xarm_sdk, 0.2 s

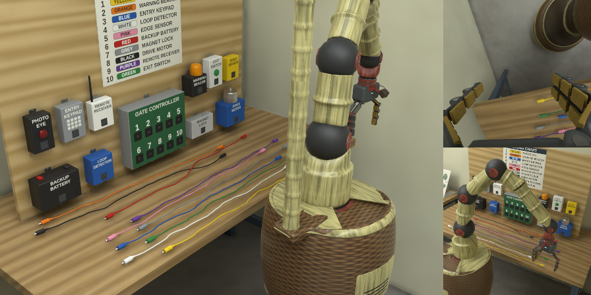R 258 -455 921, 0 0 -100, 0 100 0, 132. Base. Camera -887 1087 1733, 71 -55 -43, -61 -79 0
arm.set_servo_cartesian([258.4, -455.0, 920.5, 179.9, -0.1, -180.0])
arm.set_gripper_position(850)
base.move(0.0, 0.0, 0.0)

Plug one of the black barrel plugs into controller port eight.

arm.set_servo_cartesian([278.4, -434.3, 918.7, 179.8, -0.2, -181.5])
arm.set_gripper_position(592)
base.move(0.0, -0.2, 0.0)
